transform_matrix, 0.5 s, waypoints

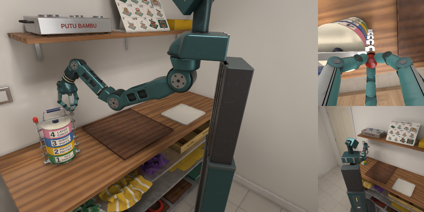R 662 -85 284, -2 1 -100, -96 -26 1, 14, tips 0 -15 151, 14 8 151, -14 8 151. Base. Camera 51 786 760, 14 -90 -42, -99 -17 4
matrix: 0.265 -0.964 -0.018 0.662 -0.964 -0.265 0.013 -0.085 -0.018 0.014 -1.000 0.284; gripper: 0.014; thumb: 0.000 -0.015 0.151; index: 0.014 0.008 0.151; middle: -0.014 0.008 0.151
base: 0.000 0.000 0.000

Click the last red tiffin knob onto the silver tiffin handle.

matrix: 0.264 -0.964 -0.016 0.662 -0.964 -0.265 0.012 -0.085 -0.015 0.013 -1.000 0.252; gripper: 0.033; thumb: 0.000 0.016 0.129; index: -0.026 -0.015 0.113; middle: 0.026 -0.013 0.113
